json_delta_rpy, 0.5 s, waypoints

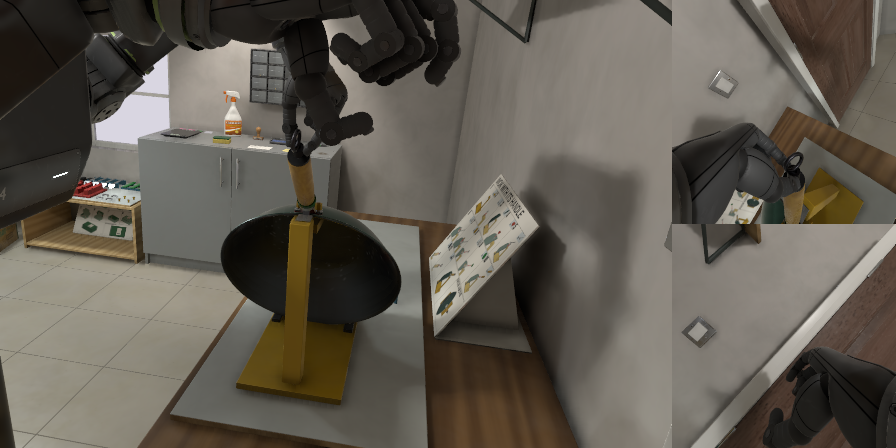R 603 -280 507, 64 0 -77, 77 0 64, 23, tips 13 15 91, 14 64 91, 5 36 62, -9 33 56, -18 33 50. L 479 26 425, -23 13 -96, -93 27 26, 4, tips 14 -27 105, 14 -50 105, 6 -37 57, -8 -35 50, -18 -34 46. Base. Camera 604 -576 538, -11 94 -33, 99 15 8

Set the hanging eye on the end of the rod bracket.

{"right": {"position": {"x": -0.2, "y": 0.4, "z": 0.2}, "rotation": {"roll": -0.1, "pitch": 0.2, "yaw": 0.2}, "grip": 0.30, "index": {"index_x": -0.3, "index_y": 0.9, "index_z": 0.8}, "middle": {"middle_x": 0.0, "middle_y": 0.3, "middle_z": -0.2}, "ring": {"ring_x": 0.0, "ring_y": 0.0, "ring_z": -0.1}, "little": {"little_x": -0.7, "little_y": -0.2, "little_z": -0.6}}, "left": {"position": {"x": 1.4, "y": -0.9, "z": -1.6}, "rotation": {"roll": -2.5, "pitch": 15.0, "yaw": -15.5}, "grip": 0.00, "thumb": {"thumb_x": -0.1, "thumb_y": -5.9, "thumb_z": -2.0}, "index": {"index_x": 0.1, "index_y": 5.3, "index_z": -1.1}, "middle": {"middle_x": 0.0, "middle_y": 0.0, "middle_z": -0.6}, "ring": {"ring_x": 0.0, "ring_y": 0.0, "ring_z": -0.6}, "little": {"little_x": 0.3, "little_y": 0.0, "little_z": 0.0}}, "base": {"forward": -0.4, "left": 0.4, "turn_left": 0.0}}
